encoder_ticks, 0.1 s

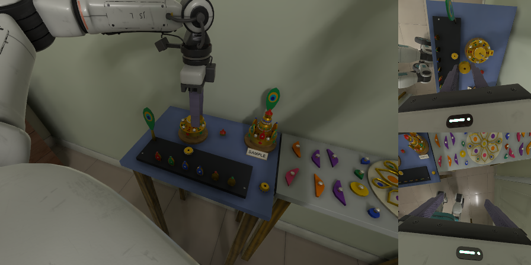R joints 155 25 -126 81 -35 102 -138, 404 -174 362, 0 0 -100, 0 -100 0, 128. L joints 122 56 -117 99 -73 87 -23, 459 316 110, 0 -1 -100, 88 47 -1, 38. Torso joints 215. Base. Head 38 43. Camera 135 52 437, 58 46 -68, 62 -78 0
3816,2337,616,2964,1646,3207,475,128,3430,2691,719,3180,1217,3042,1782,38,215,0,0,2048,2485,2534

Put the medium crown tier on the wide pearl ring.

3816,2337,616,2964,1646,3207,475,128,3437,2675,725,3078,1223,3082,1775,33,215,0,0,2048,2485,2534
